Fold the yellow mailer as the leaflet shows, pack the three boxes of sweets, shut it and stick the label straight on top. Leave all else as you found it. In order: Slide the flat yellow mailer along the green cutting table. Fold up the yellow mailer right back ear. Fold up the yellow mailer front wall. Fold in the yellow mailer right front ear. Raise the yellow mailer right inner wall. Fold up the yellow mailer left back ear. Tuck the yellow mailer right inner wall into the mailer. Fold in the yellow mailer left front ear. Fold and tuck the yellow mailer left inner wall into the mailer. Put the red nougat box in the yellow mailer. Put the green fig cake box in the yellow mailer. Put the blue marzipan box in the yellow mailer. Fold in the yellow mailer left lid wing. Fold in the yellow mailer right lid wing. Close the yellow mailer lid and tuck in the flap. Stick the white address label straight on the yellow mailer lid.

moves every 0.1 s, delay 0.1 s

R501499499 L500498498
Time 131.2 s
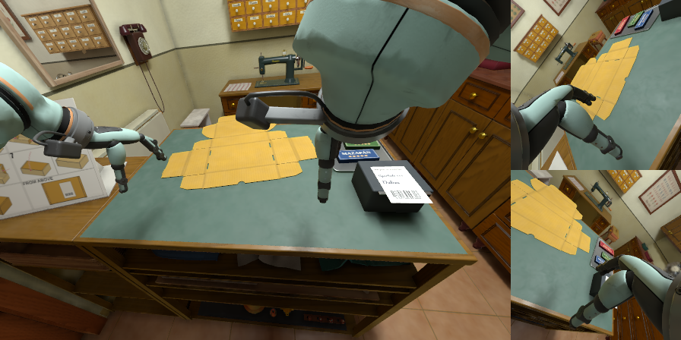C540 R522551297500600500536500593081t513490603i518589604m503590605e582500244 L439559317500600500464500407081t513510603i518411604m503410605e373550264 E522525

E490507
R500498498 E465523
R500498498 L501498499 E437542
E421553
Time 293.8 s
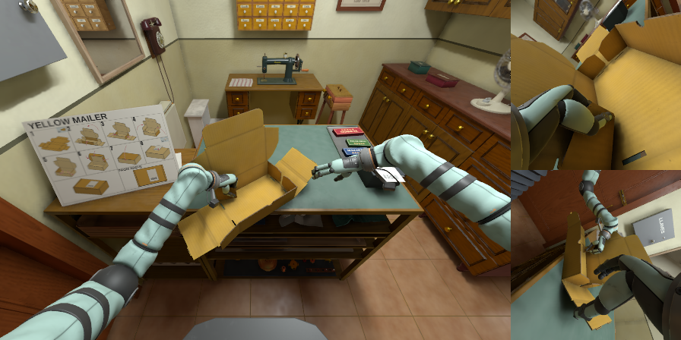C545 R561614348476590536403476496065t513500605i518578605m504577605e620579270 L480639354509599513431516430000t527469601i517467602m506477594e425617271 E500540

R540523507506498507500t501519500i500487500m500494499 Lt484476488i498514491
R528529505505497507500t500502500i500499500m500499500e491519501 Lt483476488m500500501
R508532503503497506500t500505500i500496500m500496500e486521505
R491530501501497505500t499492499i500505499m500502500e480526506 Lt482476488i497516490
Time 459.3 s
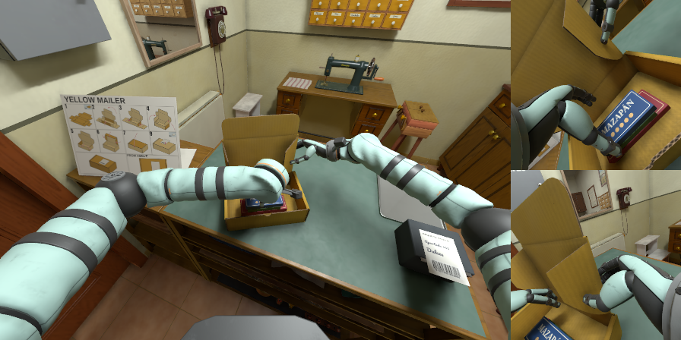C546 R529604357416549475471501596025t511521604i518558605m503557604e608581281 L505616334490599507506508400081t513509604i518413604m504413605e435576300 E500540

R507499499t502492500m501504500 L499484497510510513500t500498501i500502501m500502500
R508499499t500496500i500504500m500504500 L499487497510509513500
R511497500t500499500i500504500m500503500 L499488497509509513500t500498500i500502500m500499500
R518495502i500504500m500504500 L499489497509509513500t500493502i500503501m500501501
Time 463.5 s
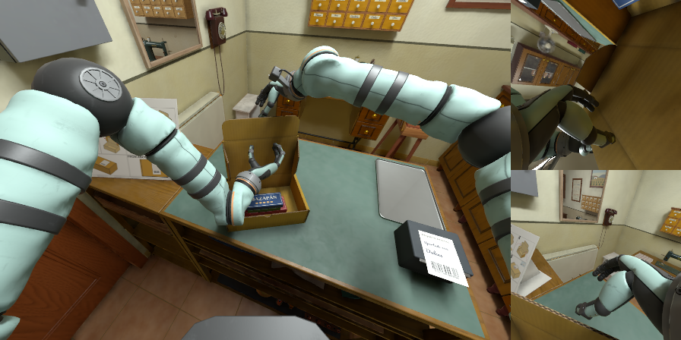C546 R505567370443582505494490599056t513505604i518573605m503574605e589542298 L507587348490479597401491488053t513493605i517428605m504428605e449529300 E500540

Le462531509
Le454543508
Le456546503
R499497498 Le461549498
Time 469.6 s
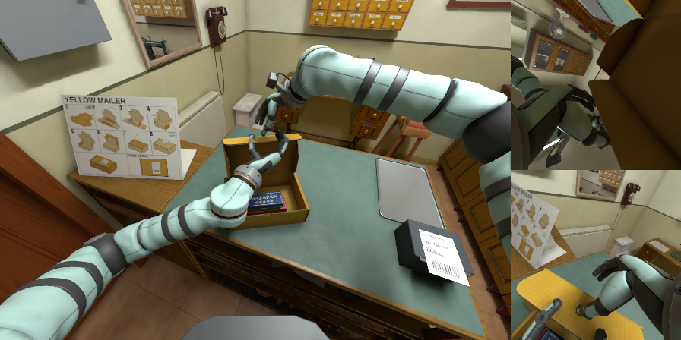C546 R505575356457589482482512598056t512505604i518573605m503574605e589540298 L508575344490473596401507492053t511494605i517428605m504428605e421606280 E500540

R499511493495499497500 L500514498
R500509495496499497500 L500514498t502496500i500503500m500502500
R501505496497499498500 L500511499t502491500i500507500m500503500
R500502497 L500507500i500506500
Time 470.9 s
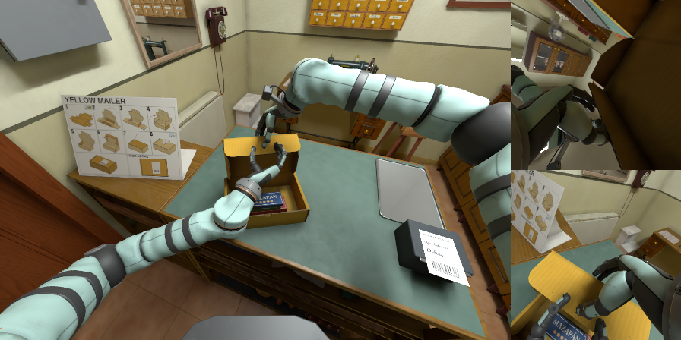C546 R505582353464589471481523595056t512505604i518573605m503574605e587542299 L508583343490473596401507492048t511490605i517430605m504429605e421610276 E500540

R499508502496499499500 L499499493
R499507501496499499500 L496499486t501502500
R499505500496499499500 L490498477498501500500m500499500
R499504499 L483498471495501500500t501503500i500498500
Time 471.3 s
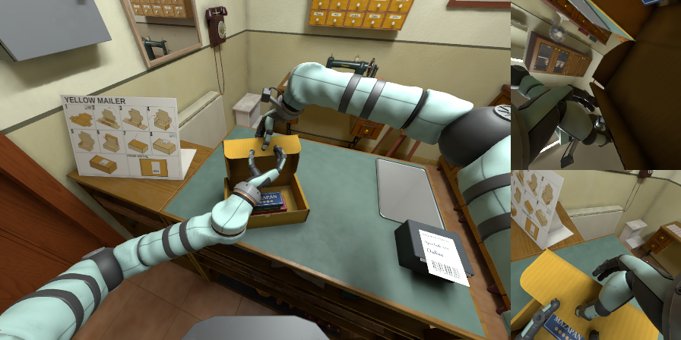C546 R505586354465587464480530593059t513502604i518573605m503574605e584544300 L507584339490473596401507492050t512491605i518429605m504429605e420611275 E500540

R499502499499500500500t500504501 L476499473492501499500m500498500
Rt500505501 L471500477488501498500t500503500i500497500m500498500e472496488
Rt500506501 L469500481486501498500m500498500e470492489
L469500485486501497500t500503500i500498500m500498500e470490487
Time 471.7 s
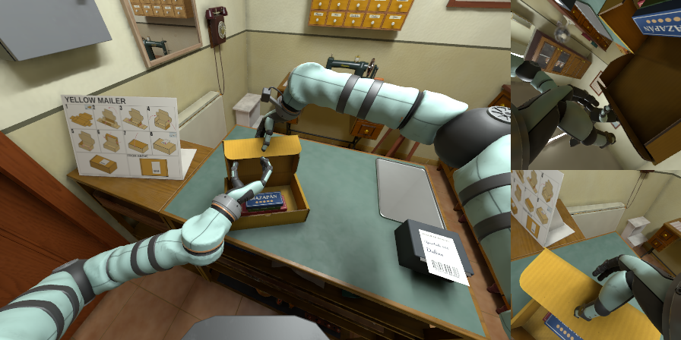C546 R505586354465586462479532592059t513502604i518573605m503574605e583544301 L496584328492488599401507493055t513494605i518427605m504427605e410611269 E500540

Rt499507500 L468501492490502495500m500498500e466487483
L470503498495504494500t500503500i500498500m500498500
Rt499507500 L476502503494505496500t500502500
L482500506490504499500m500499500
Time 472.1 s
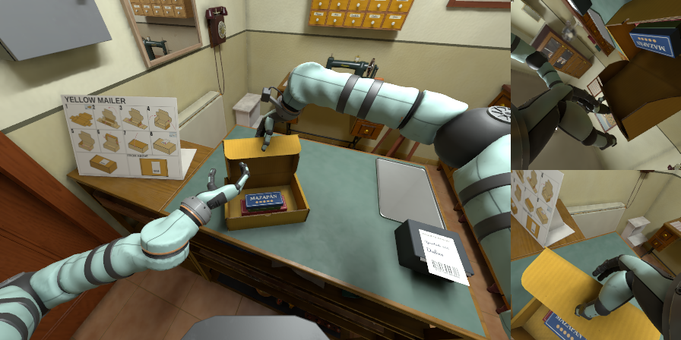C546 R505586354465586462479532592057t513504604i518573605m503574605e583545301 L483586325497502600401513496060t512497605i518425605m503425605e395605262 E500540

Rt500506500 L486500507489504500500
L487500507489504501500t500501500i500499500m500498500
Rt500506500 L486500506490500501500
L486500506490496501500i500499500m500499500
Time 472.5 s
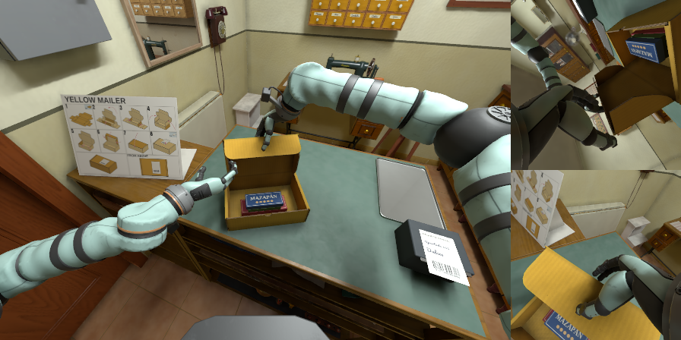C546 R505586354465586462479532592056t512505604i518573605m503574605e583545301 L476587328502519598401512500062t512498605i518424605m503423605e385593262 E500540

L487500506491495502500
L487500507490495502500t500501500i500498500m500499500
L482502509488497500500
Rt501504500 L478504512486500499500t500502500i500498500m500498500
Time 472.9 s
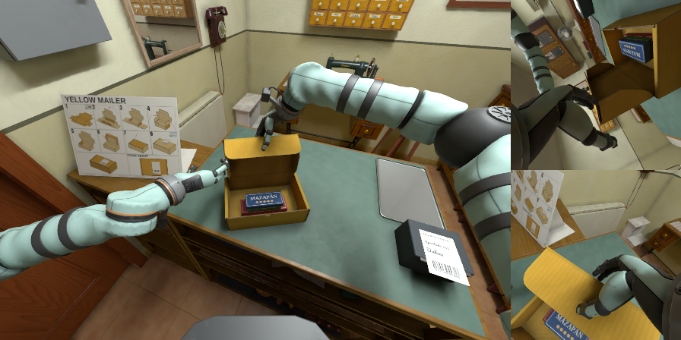C546 R505586354465586462479532592055t512506604i518573605m503574605e583545301 L470589332495534594401510491064t512499605i518423605m503423605e382585264 E500540

L481505514486501498500
L485506515485501498500t500502500i500498500m500498500
Rt501504501 L490507516485501498500
L494508516485500498500t500502500i500498500m500498500
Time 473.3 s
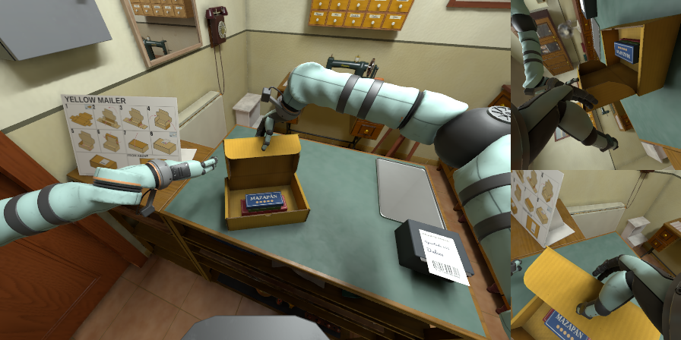C546 R505586354465586462479532592055t512506604i518573605m503574605e583545301 L462593338497554584401511490068t512501605i518421606m503421605e377571263 E500540

L495508516485500498500
Rt501504500 L495508516485501498500t500502500i500498500m500498500
L495508516485501498500
L495509516485501498500t500502500i500498500m500498500
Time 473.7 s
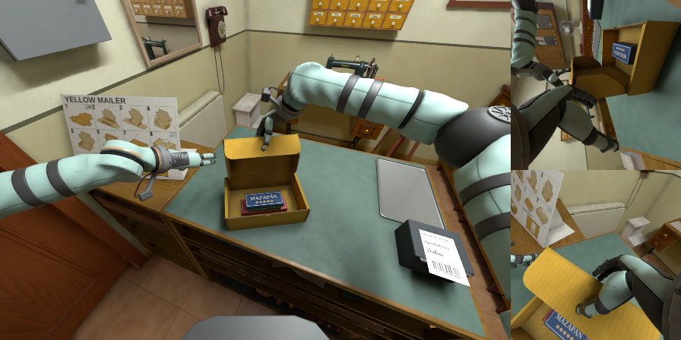C546 R505586354465586462479532592055t513506605i518573605m503574605e583544301 L459598345500572570401511488072t512503605i518418605m503419605e378562268 E500540

Rt500503500 L495509516485501498500
L496509516485500498500t500502500i500499500m500498500
L497509515485500498500
L499509514485501498500t500502500i500498500m500498500
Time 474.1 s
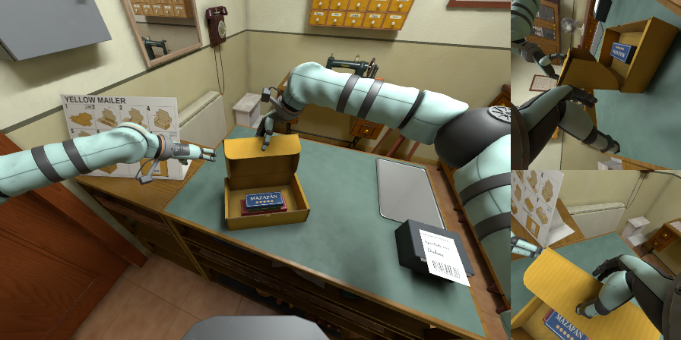C546 R505586354465586462479532592055t513505605i518573605m503574605e583544300 L457603352503585552402511487076t512505604i518417605m503417605e383558275 E500540

L503510511486501498500
L507511508486501498500t501501500i500498500m500498500
L509512507485501498500
Rt501503500 L511512506485500498500t500501500i500499500m500498500
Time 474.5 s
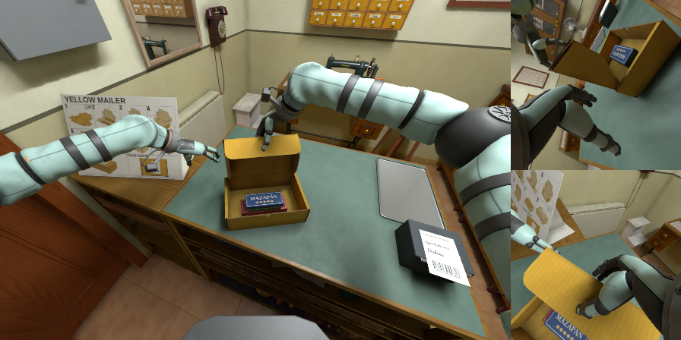C546 R505586354465586462479532592055t513505605i518573605m503574605e583544300 L459608357507595531402511486080t513507604i518414605m503415605e390561282 E500540

L511512506485500498500
L511512506486501498500t500502499i500499499m500498500
L512513505486501498500
Rt500502500 L513514504485500498500t500502499i500498499m500498500
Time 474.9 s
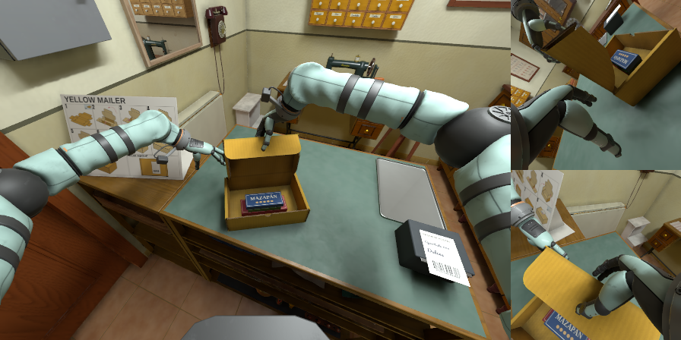C546 R505586353465586462479532592055t513505604i518573605m503574605e583544300 L464614359510599509402511485081t513509604i518414605m503413605e400565290 E500540

L517516502486500498500t500501500
L521518499487501499500t500501500i500495499m500498500
L524518495488501499500
L524517492490500499500e532520507
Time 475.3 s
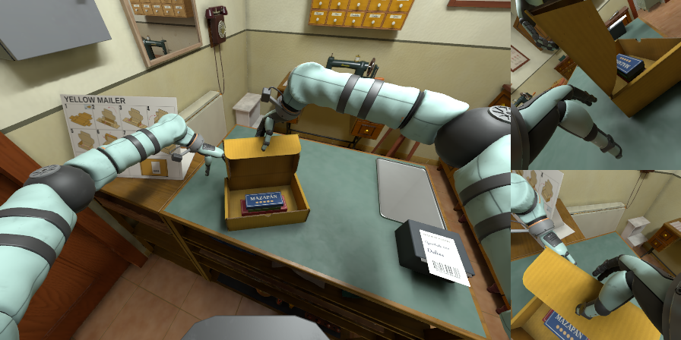C546 R505586353465586462479532592056t513505604i518573605m503574605e583544300 L472623359513598487402511483081t513510604i518413605m503411605e414570296 E500540

L520514491493500499500e523520502
Rt500503500 L515509491e513512500
L509504493499500500500e505506499
L505501495e503503500
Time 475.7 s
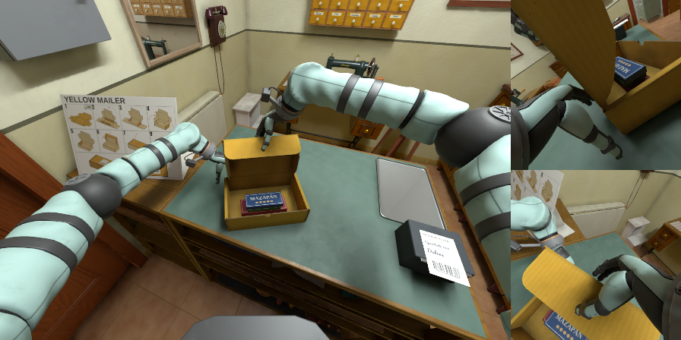C546 R505586353465586462479532592056t513504604i518573605m503574605e583545300 L480628356514597478402510483081t513510603i518411604m503411605e422577297 E500540

Le502502500
hold
Rt500504500
L500498498
Rt500504501
hold
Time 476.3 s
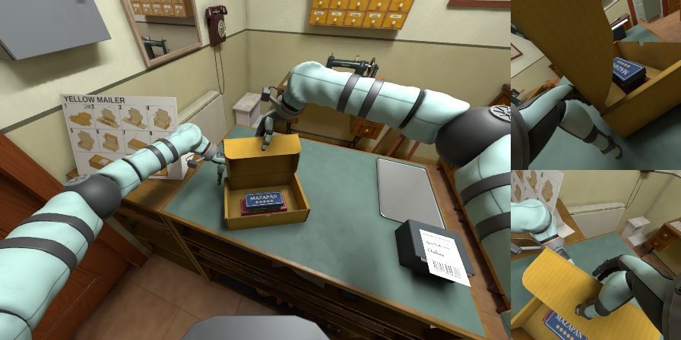C546 R505586353465586462479532592056t513505604i518573605m503574605e583544300 L481628355514597478402510483081t513510603i518411604m503411605e422577297 E500540

R500500498
R500501495503499499500
R500502492505498499500t499505500
R500504486508497500500
R501507481510496500500
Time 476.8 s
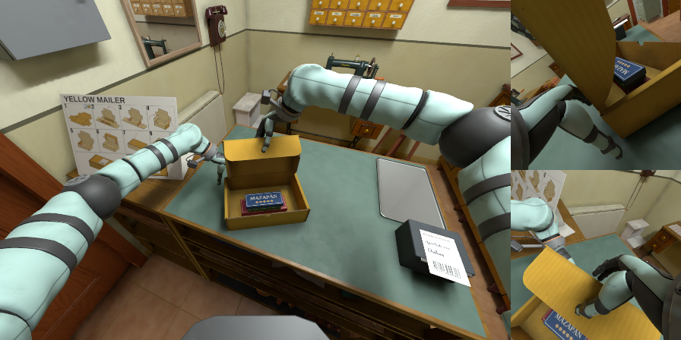C546 R505587352467587465478529593056t513505605i518573605m503574605e585544299 L481628355514596478402510483081t513510603i518411604m503411605e422577297 E500540

R501509480509496500500
R500509481508496500500
R500508485506497500500t499503500
R500507490504498500500
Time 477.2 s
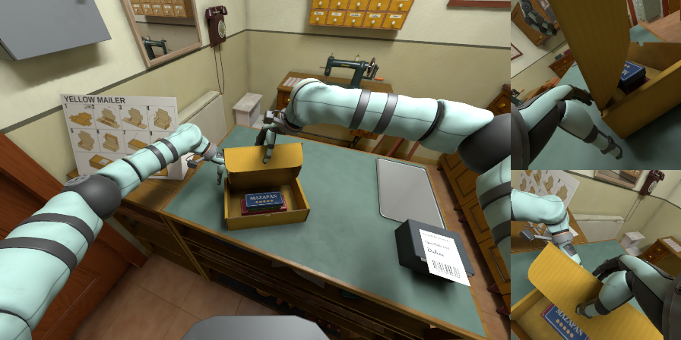C546 R506590345468591475473516595055t513505605i518573605m503574605e592545297 L481628355514597478402510483081t513510603i518411604m503411605e422577298 E500540

R500505494
Rt499504500
R499501499501500500500
Rt499505500
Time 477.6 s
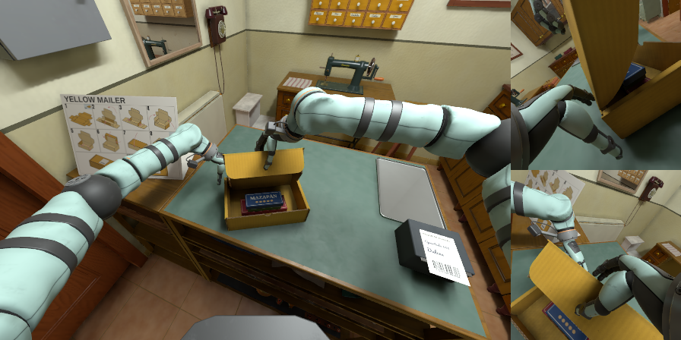C546 R506591342469592477471513595057t513504604i518573605m503574605e594546296 L481628355514597478402510483081t513510603i518411604m503411605e422577298 E500540

hold
R500501500500501500500t499503500i500497500m500497500
R501502500498504502500t500501500i500492500m500492500
R502502499496507504500i500488500m500488500e503499498
R503502498495509505500i500489500m500488500
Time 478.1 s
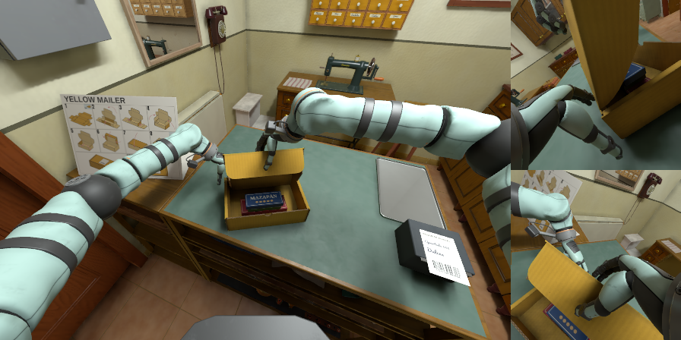C546 R506592342466591476474516595053t513503604i518568605m503569605e594546296 L481629355514597478402510483081t513510603i518411604m503411605e422577298 E500540

R503502498495509505500t500510501i500499500m500501500
R503502498495509504500t500511500
R503502497495508504500i499504499
R502501498497505503500t501508500i499501499m500499499
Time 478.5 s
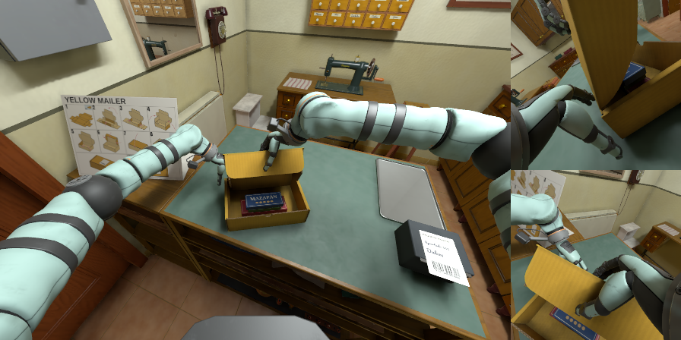C546 R507593342457586474486522597049t513505604i518565606m504568605e595546295 L481629355514596478402510483081t513510603i518411604m503411605e423578297 E500540

R501501499t501506500
hold
hold
R501502496503501500500
R502504492506501500500
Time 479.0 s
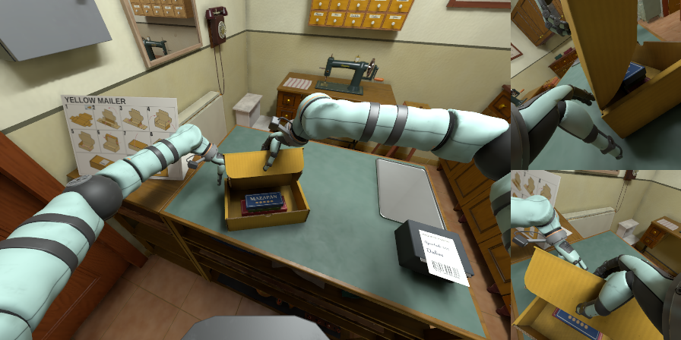C546 R507593342454585474488523596050t513506604i517566605m504569605e596546295 L481629355514596478402510483081t513510603i518411604m503411605e423578297 E500540

R502508487511500501500
R502511484515500501500
R502513482516500502500
R502513483517500502500
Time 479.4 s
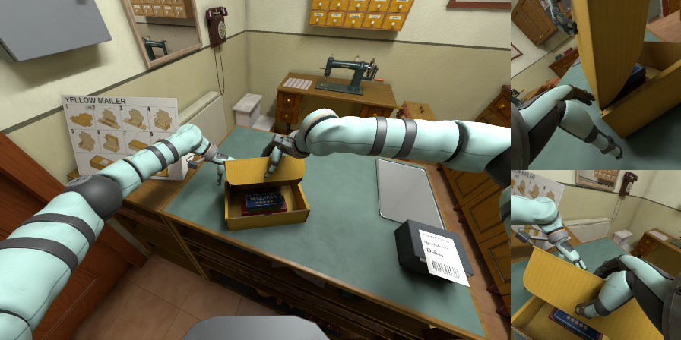C546 R508596338453587487488508599050t514505604i517566605m504569605e601549293 L481629355514597478402510483081t513510603i518411604m503411605e423578298 E500540

R502514484517500502500
R501516484517500502500
R501516485518500503500
R501517487518500503500
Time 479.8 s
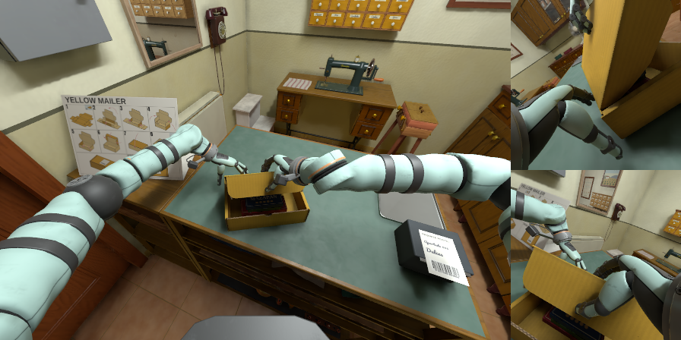C546 R509601332451586510488482598050t514505604i517566605m504569605e606560289 L481629355514597478402510483081t513510603i518411604m503411605e423578298 E500540

R501518488517500502500e504537488
R500518489517500502500e503536487
R500518490517500503500e502537485
R500518491516500503500e501535483
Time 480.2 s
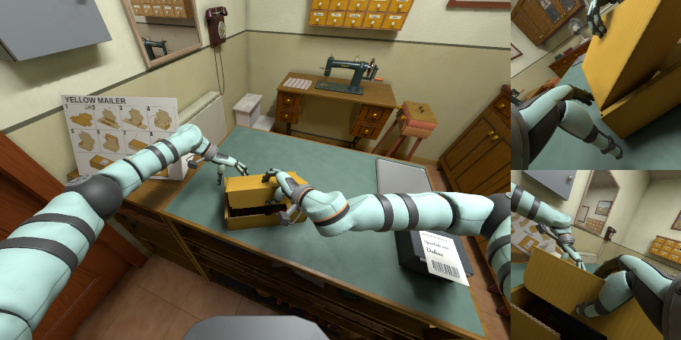C546 R509608327448579532488456589050t514505604i517566605m504569605e608576283 L481629355514597478402510483081t513510603i518411604m503411605e423577298 E500540

R500514493513500502500e499527486
R500509495509500501500
R499505497
hold
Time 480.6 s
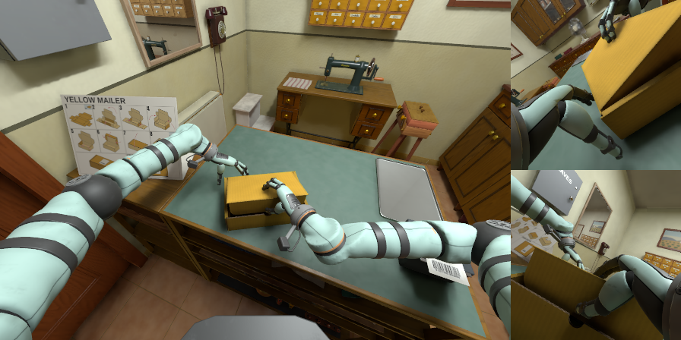C546 R510614325446570546490440579050t514506604i517566605m504570605e609587277 L481629355514597478402510483081t513510603i518411604m503411605e422577298 E500540

hold
hold
Rt500503500m500498500
Rt501500500i500500501m500499500
R499499499499500500500t500499500i500501500m500501500
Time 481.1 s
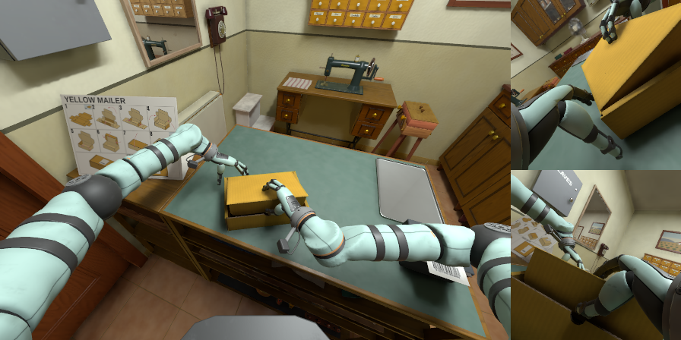C546 R510614324446569547490439579051t513505604i517566605m504570605e609588277 L481629355514597478402510483081t513510603i518411604m503411605e422577298 E500540

R500498498496500498500i500501500m500501500
R500497496492499496500t500501500
R500496495488498494500t500501500i500501500m500501500
R501496494486497493500t499497500i500507500m500505500
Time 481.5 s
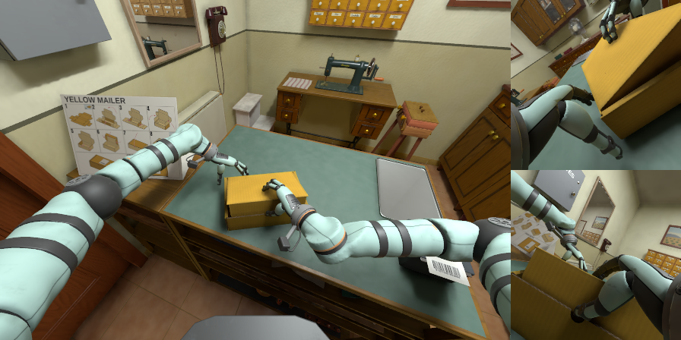C546 R510614323448575540487447584057t514502604i517569605m504574605e609585278 L481629355514596478402510483081t513510603i518411604m503411605e423577298 E500540

R501497492485497493500i500510500e499470514
R501500492487498494500i500510500m500504500
R501505492491498495500t499500500i500504500
R501511493495499497500 L498494500
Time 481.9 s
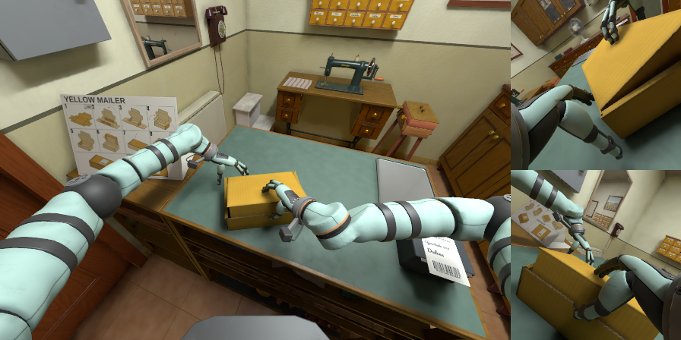C546 R511614320455586523480465592069t513500604i517579605m504582605e609574283 L481629355514596478402510483081t513510603i518411604m503411605e422577297 E500540

R500515494i500499500m499496501 L496485504
R500515495m499495501 L489473505t500498500i500503501m500501500
R500512497m499494501 L480462502t500494502i499506502m500502500
R499508498m500494500 L474462498500497500500t500496501i500504501m500505500
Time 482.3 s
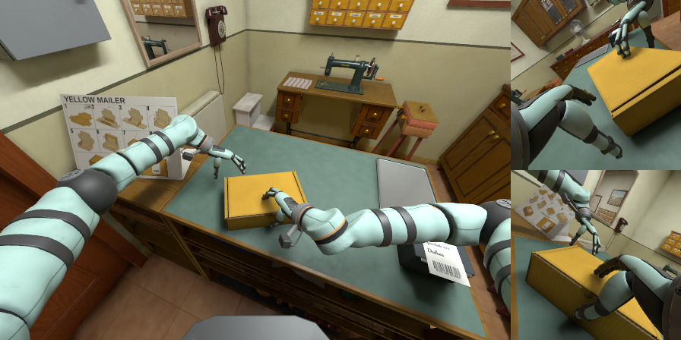C546 R511621318456588520479468592067t512500604i517579605m503582605e608577282 L477621357514597478402510483081t513509604i518412605m503411605e421574298 E500540

R499506498m500494500 L474468495500493499500t500492502i500506501m500502500
R499506499m499492500 L476478493500488498500t500498500i500501500m500502500
Rm499491501 L480487493500484498500t500498500i500501500m500501500
R499503500m499489501 L483492494500482498500t500490501i500505501m500505500e468494482
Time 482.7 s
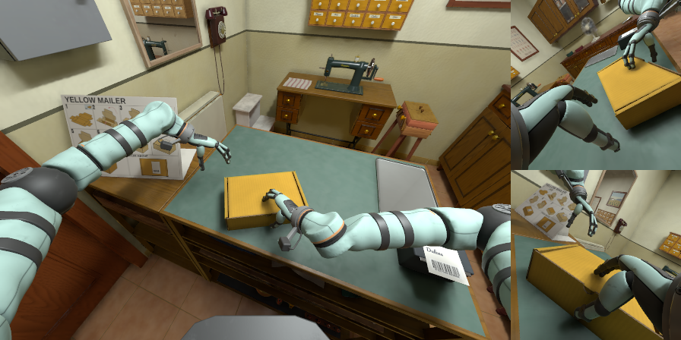C546 R511622318456587521479467592068t512500604i517579605m504584604e609579282 L467609355518596481406512469075t513503605i518417606m503414605e407569294 E500540

R499501500m499488502 L484493494500482498500t500500499i500501499m500502500
R499496500t500502500i500498500m499496501 L484493493499482498500t500498499i500503499m500505500
R499490499t500501500i500499500m499493501 L484492493500481497500t500500499i500501499m500505500
R500483499t500503500i500497500m500494500e500483506 L484492493500481497500t500496500i500504500m500505500
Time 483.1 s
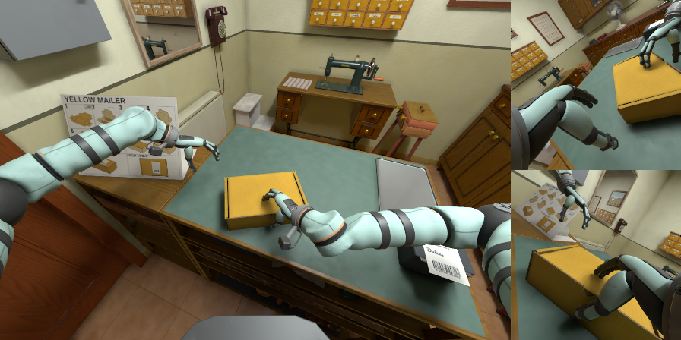C546 R511621318456588520479468592065t513501604i517578605m503579605e609579282 L460606353526596487419514444068t513500605i518421605m503418605e394566285 E500540

R500476498t500507500i500496500m500499500e500479507 L484492492500482498500t500496500i500505500m500505500
R503473500500500499500t501516500i500490500m500497500e503480504 L485492492500482498500t500495500i500506500m500505500
R509475504501500498500t500503500i500498500m500499500e507480500 L485492493500482498500t500496500i500505500m500505500
R518480508503501497500t500510500i500492500m500493500e512480494 L485492493500482498500t500495500i500505500m500505500
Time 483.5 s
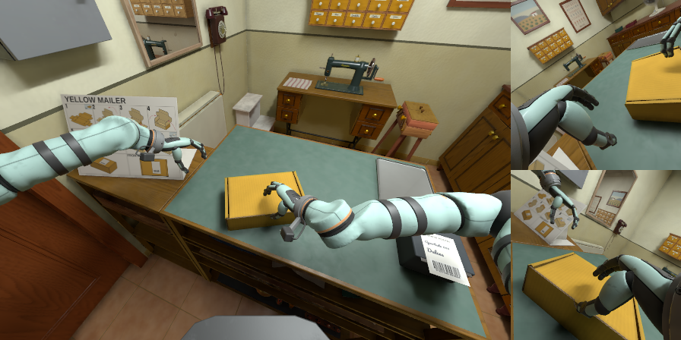C546 R512611319457588520478468592050t513511604i517571605m503575605e610571284 L453603350532595495439517423057t513495605i518427605m503425605e384560276 E500540

R529486514505503496500t500497500i500499500m500495500e517480488 L486493493500481498500t500495500i500505500m500505500
R536490517506504494500t500501500i500497500m500495500e519481484 L486492493500481498500i500505500m500505500
R539491518507505493500t500501500i500499500m500499500e519482482 L486492492500481498500t500496500i500505500m500505500
R540491519508505493500t500510499i500493500m500498500 L485492492500481498500t500496500i500505500m500505500
